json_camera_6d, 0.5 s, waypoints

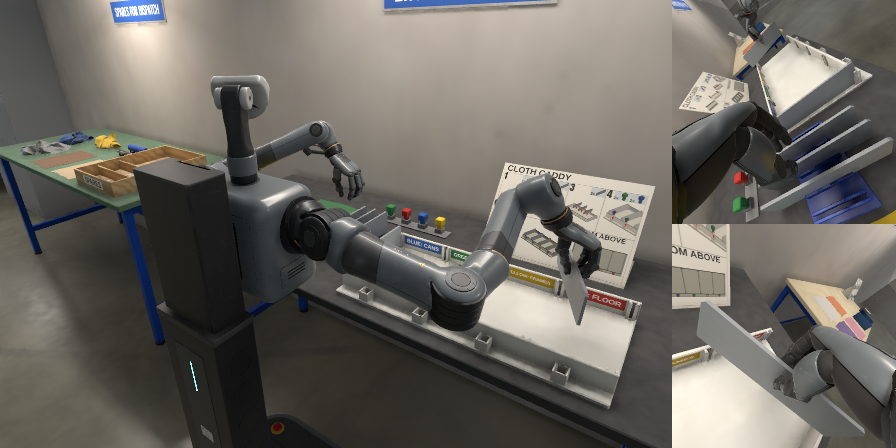R 554 106 1029, 3 90 43, 98 5 -19, 0, tips 17 38 123, 24 55 124, 6 54 125, -13 52 120. L 35 -102 1487, 4 90 42, -80 -23 56, 23, tips 17 -27 124, 25 -67 125, 6 -66 124, -14 -66 121. Base. Camera 728, -4 -90 -43
{"right": {"position": [0.554, 0.106, 1.029], "rotation": [0.192, -0.426, 0.884, 0.981, 0.053, -0.188], "gripper": 0.000, "thumb": [0.017, 0.038, 0.123], "index": [0.024, 0.055, 0.124], "middle": [0.006, 0.054, 0.125], "ring": [-0.013, 0.052, 0.120]}, "left": {"position": [0.035, -0.102, 1.487], "rotation": [-0.603, 0.358, -0.713, -0.797, -0.230, 0.558], "gripper": 0.023, "thumb": [0.017, -0.027, 0.124], "index": [0.025, -0.067, 0.125], "middle": [0.006, -0.066, 0.124], "ring": [-0.014, -0.066, 0.121]}, "base": [0.000, 0.000, 0.000]}

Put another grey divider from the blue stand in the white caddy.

{"right": {"position": [0.624, 0.139, 0.963], "rotation": [0.492, -0.387, 0.780, 0.870, 0.177, -0.460], "gripper": 0.000, "thumb": [0.022, 0.070, 0.108], "index": [0.022, 0.035, 0.115], "middle": [0.006, 0.043, 0.120], "ring": [-0.013, 0.048, 0.119]}, "left": {"position": [0.087, -0.065, 1.461], "rotation": [-0.627, 0.350, -0.696, -0.778, -0.244, 0.579], "gripper": 0.023, "thumb": [0.017, -0.027, 0.124], "index": [0.025, -0.067, 0.125], "middle": [0.006, -0.065, 0.124], "ring": [-0.014, -0.066, 0.121]}, "base": [0.000, 0.000, 0.000]}
